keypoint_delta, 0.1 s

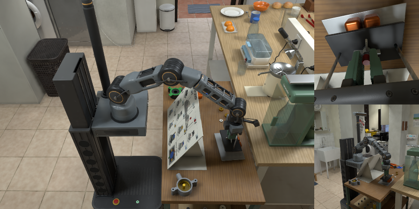R 336 986 805, 1 100 -1, 5 -1 -100, 14. Base. Camera 1964, -3 69 73, 100 4 0

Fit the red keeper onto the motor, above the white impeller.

R500502500501501486499501514 B500500500
